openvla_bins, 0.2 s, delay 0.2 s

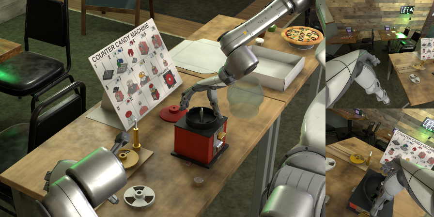R 126 17 1706, -11 92 37, -86 -28 43, 104, tips 8 -18 128, 25 120 130, 7 120 131, -11 119 128. L -151 161 1050, 22 44 87, 91 22 -34, 104, tips 9 10 133, 25 -112 135, 6 -113 135, -11 -113 131. Base. Camera 1092, 0 -84 -54

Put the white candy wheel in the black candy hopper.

128 117 121 128 128 128 255 128 128 128 128 128 128 128 128 128 128 128 128 128 128 128 128 128 128 255 128 128 128 128 128 128 128 128 128 128 128 128 128 128 128
